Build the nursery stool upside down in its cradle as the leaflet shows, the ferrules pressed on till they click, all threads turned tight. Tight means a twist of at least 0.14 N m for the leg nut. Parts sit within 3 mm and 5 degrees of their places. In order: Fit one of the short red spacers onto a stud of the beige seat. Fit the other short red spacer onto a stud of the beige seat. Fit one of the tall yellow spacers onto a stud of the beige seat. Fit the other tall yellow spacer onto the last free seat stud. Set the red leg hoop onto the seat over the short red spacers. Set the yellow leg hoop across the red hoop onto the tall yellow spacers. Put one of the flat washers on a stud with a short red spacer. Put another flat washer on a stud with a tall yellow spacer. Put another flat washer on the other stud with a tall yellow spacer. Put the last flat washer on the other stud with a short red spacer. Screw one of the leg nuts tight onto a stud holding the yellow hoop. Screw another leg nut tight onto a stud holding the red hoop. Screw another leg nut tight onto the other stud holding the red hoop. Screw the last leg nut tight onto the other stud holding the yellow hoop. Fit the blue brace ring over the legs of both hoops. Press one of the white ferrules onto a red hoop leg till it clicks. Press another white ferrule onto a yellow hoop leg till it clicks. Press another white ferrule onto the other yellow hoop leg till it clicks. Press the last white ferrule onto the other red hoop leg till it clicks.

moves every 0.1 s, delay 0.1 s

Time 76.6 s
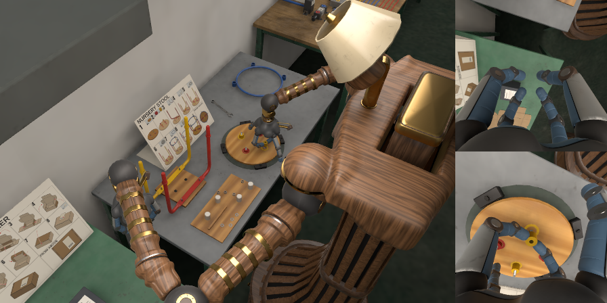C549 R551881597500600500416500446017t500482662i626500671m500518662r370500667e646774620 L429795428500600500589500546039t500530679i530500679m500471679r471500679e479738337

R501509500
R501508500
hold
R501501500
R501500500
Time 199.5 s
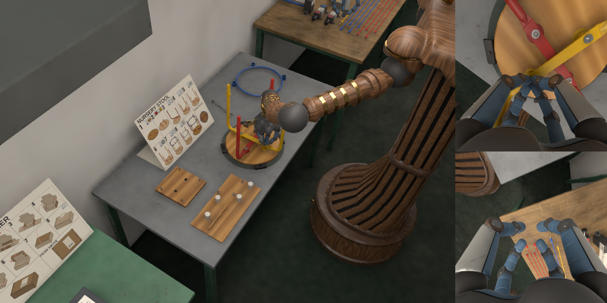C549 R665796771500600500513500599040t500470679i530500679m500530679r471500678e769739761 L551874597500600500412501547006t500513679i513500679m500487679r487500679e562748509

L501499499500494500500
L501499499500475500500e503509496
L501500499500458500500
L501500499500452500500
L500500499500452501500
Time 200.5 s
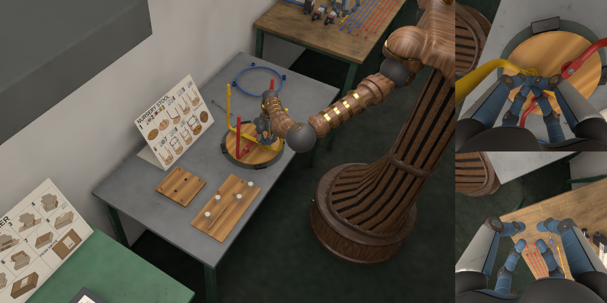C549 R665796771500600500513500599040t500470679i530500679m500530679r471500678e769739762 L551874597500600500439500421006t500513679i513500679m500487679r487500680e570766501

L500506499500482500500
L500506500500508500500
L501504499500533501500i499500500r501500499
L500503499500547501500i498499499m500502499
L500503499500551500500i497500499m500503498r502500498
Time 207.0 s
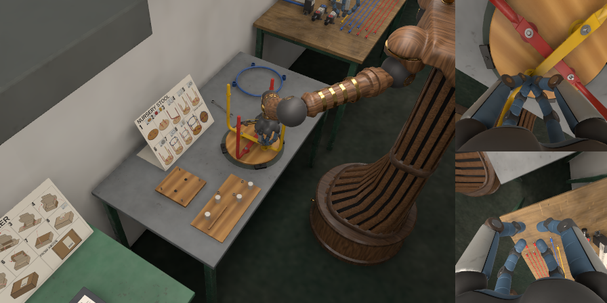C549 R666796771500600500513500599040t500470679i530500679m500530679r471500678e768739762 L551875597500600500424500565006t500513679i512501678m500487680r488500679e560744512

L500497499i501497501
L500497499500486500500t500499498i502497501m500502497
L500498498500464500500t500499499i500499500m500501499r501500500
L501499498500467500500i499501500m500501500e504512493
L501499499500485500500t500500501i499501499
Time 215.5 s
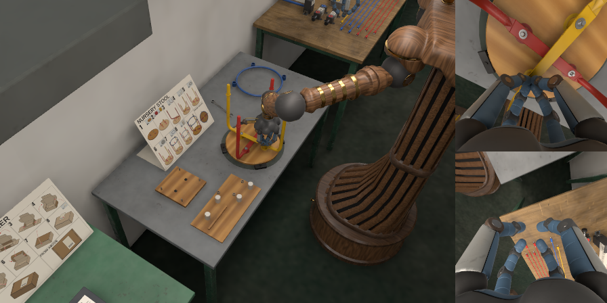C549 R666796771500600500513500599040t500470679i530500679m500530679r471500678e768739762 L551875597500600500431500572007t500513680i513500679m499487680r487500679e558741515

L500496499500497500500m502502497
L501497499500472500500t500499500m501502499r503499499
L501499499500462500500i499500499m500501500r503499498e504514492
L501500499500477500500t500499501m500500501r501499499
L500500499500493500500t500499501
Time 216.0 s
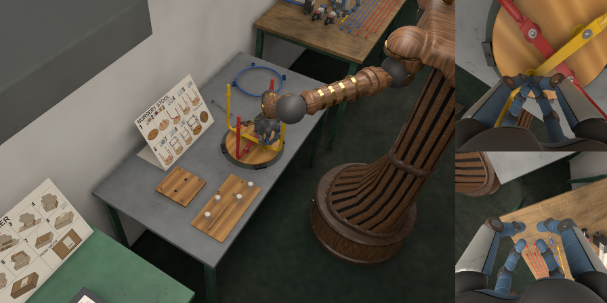C549 R665796771500600500513500599040t500470679i530500679m500530679r471500678e769739762 L551874597500600500413500549006t500513678i513500680m500487678r487500680e559742513

Li499500499
Lm500501500
hold
L501499499
L501499499500485500500
L501499499500465500500
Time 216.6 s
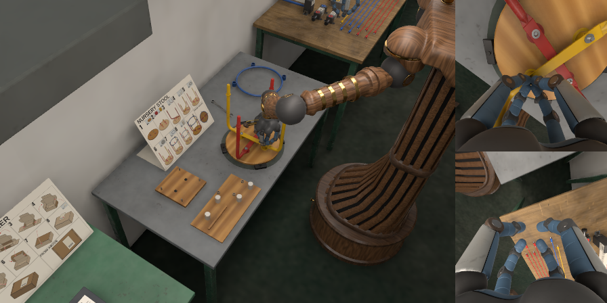C549 R665796771500600500513500599040t500470679i530500679m500530679r471500678e769739762 L551874597500600499411500545006t500512679i513500680m500487679r487500680e559742513

L501500499500454500500e506518491
L500500499500451501500
L500500500500451500500
L500500500500451500500
L500500499500452501500e509522492
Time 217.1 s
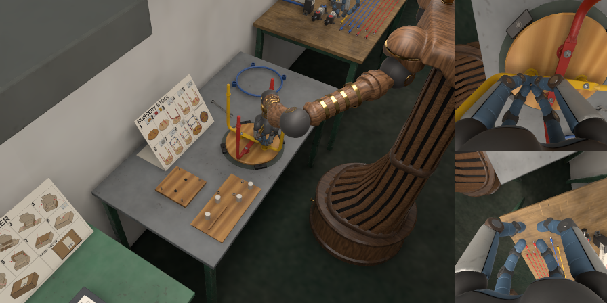C549 R665796771500600500513500599040t500470679i530500679m500530679r471500678e769739761 L551874597501600500409501458006t500512679i513500680m500487679r487500680e563752507

L501500499500452500500
L501500500500453500500
L501504499500470500500
L501506499500492500500e500505503
L500505499500518501500i499500499e493492508
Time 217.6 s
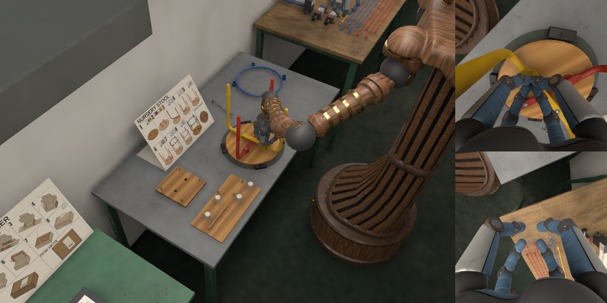C549 R665796771500600500513500599040t500470679i530500679m500530679r471500678e769739761 L551875597501600500461501408006t500512679i513500680m500487679r487499680e569764502

L500504499500539501500i498501498m500502500r502501499e489482510
L500503499500548500500i497501497m500503500r502502498e487479514
L500503499500550499500t500500499i496502496m500504499r503502498
L500503499500551500500i495502497m500505498r504502498
L500503498500550500500t500499499i495501498m500505497e489479515
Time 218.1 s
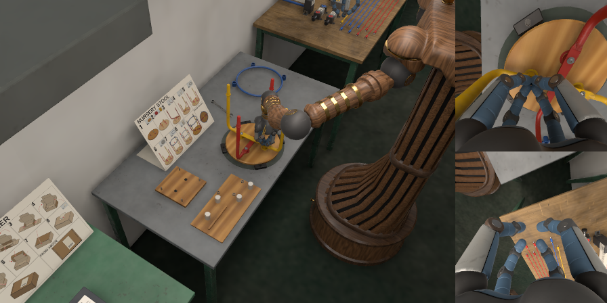C549 R665796771500600500513500599040t500470679i530500679m500530679r471500678e768739762 L551876597501600500408500460006t500513679i513500678m500487680r487501679e564755506

L500503498500550500500
L500503498500550500500
L500503499500550500500t500498500i501499501m501500500r500498500
L500503499500550500500t500497500i501498502m503500500r501496500e491481518
L500503499501548500500t500496500i501498503m504500500r501495500
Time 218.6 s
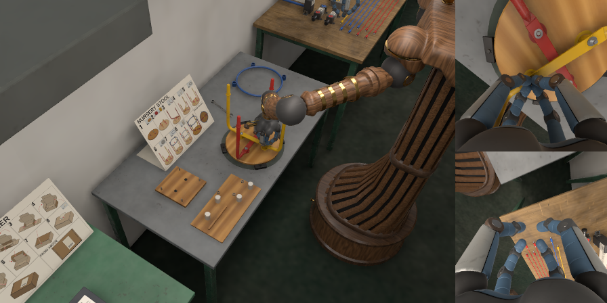C549 R665796771500600500513500599040t500470679i530500679m500530679r471500678e768739762 L551876597500600499414500551007t500513679i512500679m499487679r487501679e559744513

L500500498500531500500t500496499m504502499r502495500
L501496498500510500500i499501500m504504498r503497499
L501497498500484499500i496502497m503506497r504501498
L500498498500462500500t500500498i497501497m499505498r503503498
L500499499500453500500t500501499i498500498m498502499r501503499e505517490
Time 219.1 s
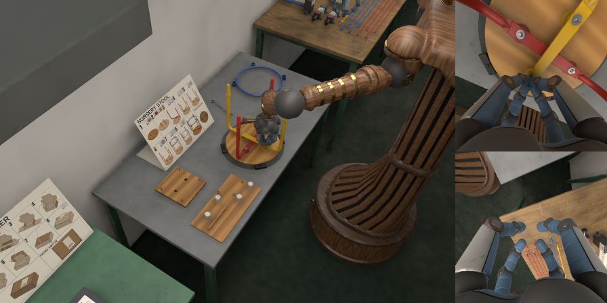C549 R665796771500600500513500599040t500470679i530500679m500530679r471500678e769739762 L551875597500600499424501565003t500510679i514500681m503488679r488497679e558739516

L501500499500451500500t500501500m498500500r500502500
L501500499500451500500m498500500r500501500
L501500500500451500500r500501500
L500500500500451501500m499500500e507519491
L500500499500451501500
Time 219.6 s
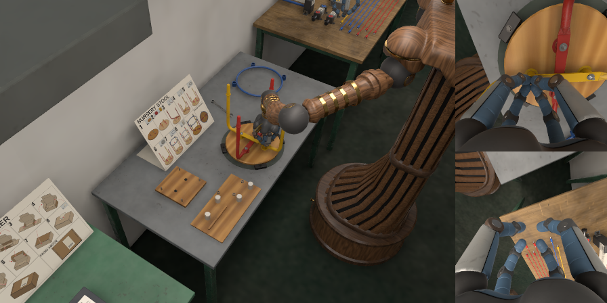C549 R665796771500600500513500599040t500470679i530500679m500530679r471500678e769739761 L551875597501600500403501476005t500512679i514500680m501488679r487499679e562749508

L501500499500452500500
L501500499500452500500
L501500499500454500500e509522494
L500503499500470500500
L500506500500492500500
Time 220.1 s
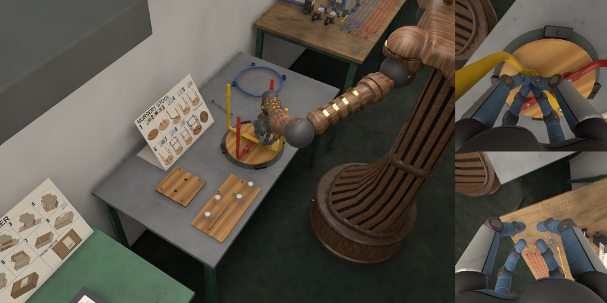C549 R665796771500600500513500599040t500470679i530500679m500530679r471500678e769739762 L551875597501600500457501410006t500512679i514500680m501487679r487499679e568761502

L501505500500518500500
L501504499500539501500i498500499m499501500r501501499
L500503499500548500500i496500498m499502500r502501499e487478514
L501503499500550500500i495500497m499503499r503500498
L501503499500550500500t500498499i495500497m499504499
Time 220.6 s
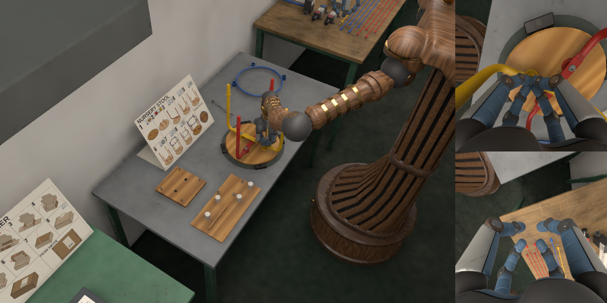C549 R666796771500600500513500599040t500470679i530500679m500530679r471500678e768739762 L551876597500600500417500444007t500513679i513499680m500487680r487501679e565756505

L500503499500550500500i494501496m500505498r504499498e489480516
L500503499500551500500t500497498i494502497r505498498
L500503499500550500500
L500503499500550500500e491481517
L500503498500550500500
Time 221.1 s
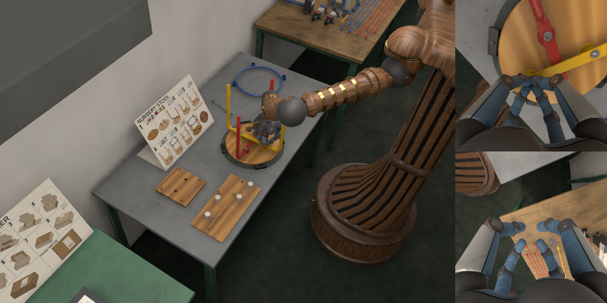C549 R666796771500600500513500599040t500470679i530500679m500530679r471500678e768739762 L551876597500600499406500534006t500513679i512500678m499487680r487501679e560745512

L500503498500548500500
L501500499500531500500t500499501i501500501m502501499r501499500
L500497499500509500500i502500502m503501498r501499499
L500497498501484499500t500498500i502500502m503502497r502499499
L501498498501463500500t500499499m501502498r502499499e504511491
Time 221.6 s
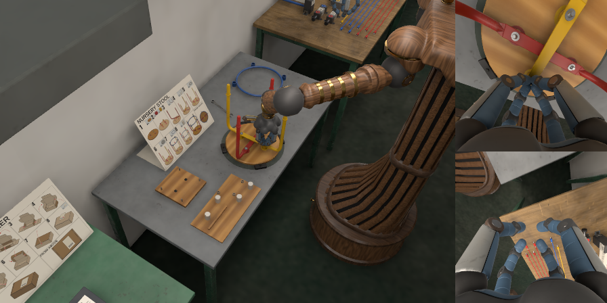C549 R665796771500600500513500599040t500470679i530500679m500530679r471500678e768739762 L551875597500600499434500575006t500513680i514500680m501487679r487500679e557737518

L501499499500453500500i499500499m499501500r501500500
L500499500500451500500i498500498m498500501
L501500499500451500500
L501500499500451500500r501501499e506518491
L500500499500451500500
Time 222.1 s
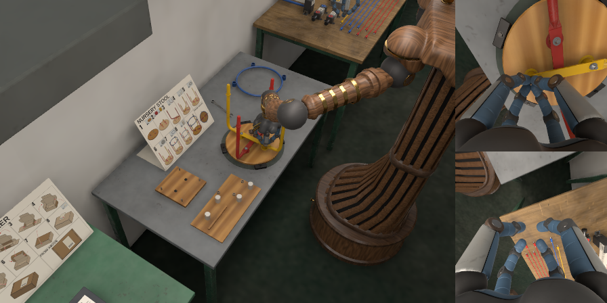C549 R665796771500600500513500599040t500470679i530500679m500530679r471500678e769739761 L551875597501600500400501495006t500512679i514500679m500487679r487499680e561746510

L501500499500452500500
L501500500500451501500
L501500500499451501500
L500500499500454500500e508521495
L500503499500471500500
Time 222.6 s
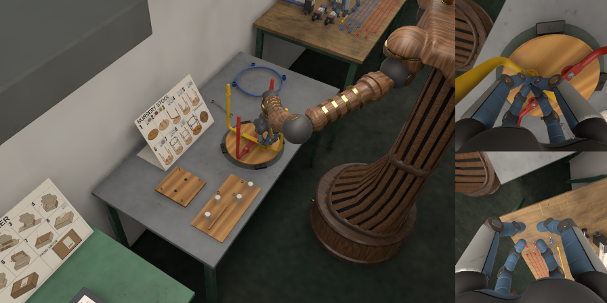C549 R665796771500600500513500599040t500470679i530500679m500530679r471500678e769739761 L551875597500600500445500416006t500512679i514500679m500487679r487500679e566758504

L501507499500492500500
L501505500500517500500
L501503499500539500500i498500499m500501500
L501504499500548500500i496499499m500502500r502499500
L500503499500550500500t500499499i495499499r503499500e488479515
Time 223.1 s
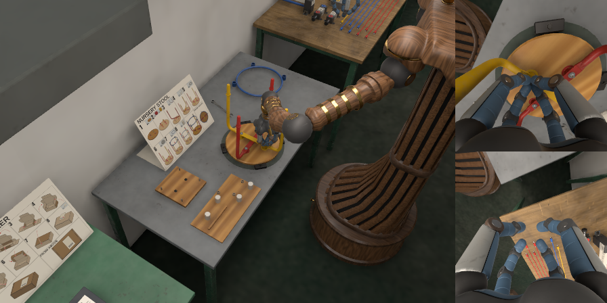C549 R666796771500600500513500599040t500470679i530500679m500530679r471500678e768739762 L551876597500600500429500429006t500513679i514500679m500487679r487501679e565758505

L501503499500551500500t500499498i494500499m501503500r504498499
L501503499500550500500t500498498i493500498
L500504498500550500500t500497498i492501496r505497497e490480516
L500504498500550499500t500499501i499500498m501500499r501499499
L500504499500550499500i501501498m501499498r501499498
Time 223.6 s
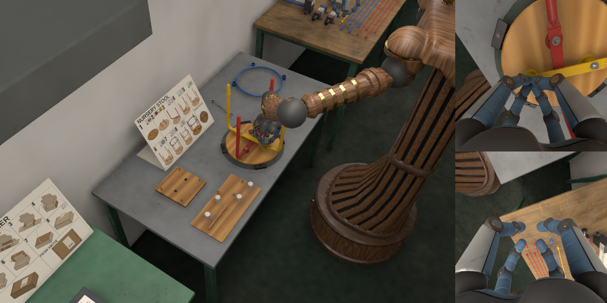C549 R666796771500600500513500599040t500470679i530500679m500530679r471500678e768739762 L551876597500600500401500516005t500512678i512500680m499488680r487500680e560746512

L501504499500550500500i502501499m502497499e492484518
L501503498500548500500t500499501i499501498m502499499r503500498
L501499498500531500500t500499500i497501498m502501499r504500498
L501495498500509500500t500498499i494502498m502504500r504500499
L501496498501484500500
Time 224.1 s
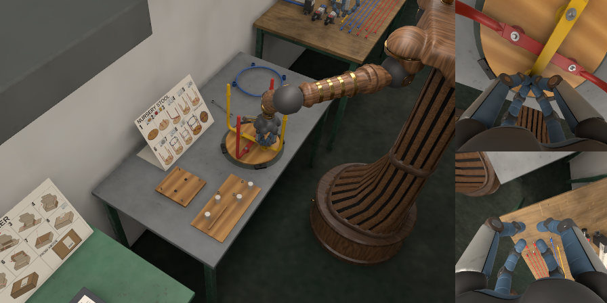C549 R665796771500600500513500599040t500470679i530500679m500530679r471500678e768739762 L551875597500600499438500578008t500513680i513501678m501486678r488500678e557736519

L500498498501463500500t500499498i500499501m498501501r500500501
L500500498500468500500i500499501m498501500e503511493
L500500500500487500500t500499499
hold
L501500500500500500500
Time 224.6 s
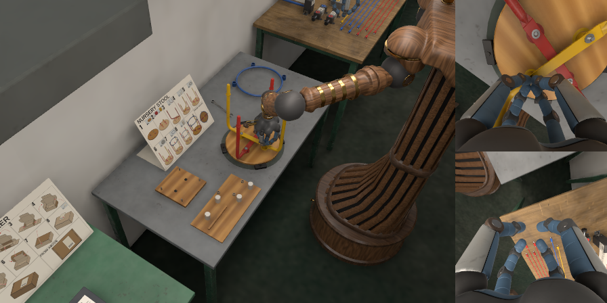C549 R665795771500600500513500599040t500470679i530500679m500530679r471500678e769739761 L551875597500600500412500548007t500513679i513500679m500487680r487500679e558739515

L501499499
hold
hold
L500500499500479500500
L500500499500458500500
L501500499500451500500e506519490
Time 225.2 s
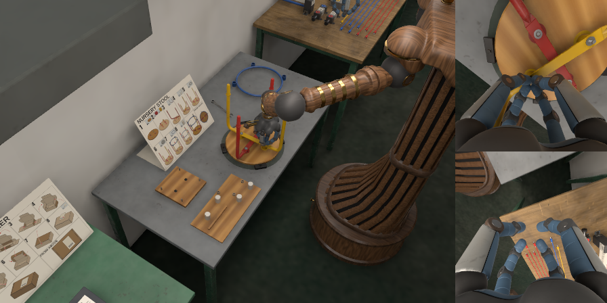C549 R665796771500600500513500599040t500470679i530500679m500530679r471500678e769739761 L551875597500600500407500536007t500513679i513500679m500487680r487500679e559741514

L501499500500451500500
L500499499500452500500
L501500499500452500500
L501500499500451500500e508522492
L501500500500451500500
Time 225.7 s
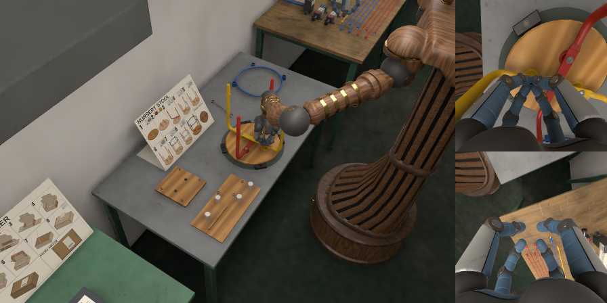C549 R665796771500600500513500599040t500470679i530500679m500530679r471500678e769739761 L551875597501600500416501445007t500513679i513500679m500487680r487500679e563752506

L500501500500457500500
L500504500500476501500
L501506499499500501500
L501505499500525500500
L501504499500543500500i499499499m500502498r501500499e488480514
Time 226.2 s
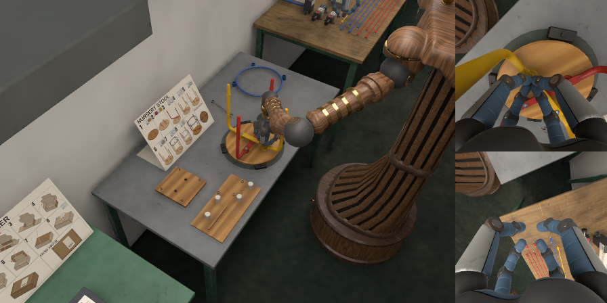C549 R666795771500600500513500599040t500470679i530500679m500530679r471500678e769739762 L551876597500600500458500409007t500513679i513500679m500487680r487500679e567761504

L501503499500549500500t500497499i498499499m501503498
L501504499500550500500i498499498m502504497r502500498
L501503499500550500500t500496498i497499499r503499498
L501503498500551500500t500496497m503505497e490480516
L501503498500551499500t500495497i496500499m504506498r504499499
